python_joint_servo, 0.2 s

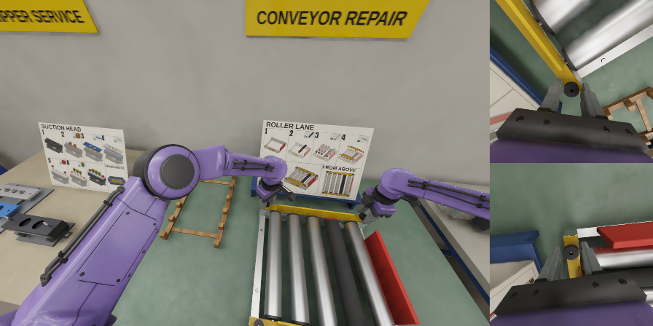R joints 139 62 13 97 -51 -69 -54, 472 -451 97, -1 0 -100, -100 3 1, 38. L joints 114 -15 40 67 -19 -65 111, 514 -74 96, 0 0 -100, -63 77 0, 38. Torso joints 766. Base. Camera 133 3 687, 72 3 -69, 4 -100 0
right.servo_j([2.429, 1.079, 0.234, 1.695, -0.883, -1.207, -0.950])
right.gripper.move(0.038)
left.servo_j([1.993, -0.269, 0.691, 1.178, -0.333, -1.141, 1.939])
left.gripper.move(0.038)
torso.move(0.766)
base.move(0.000, 0.000, 0.000)

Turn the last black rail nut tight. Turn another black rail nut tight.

right.servo_j([2.411, 1.108, 0.276, 1.696, -0.908, -1.240, -1.195])
left.servo_j([2.002, -0.276, 0.677, 1.180, -0.313, -1.133, 2.075])
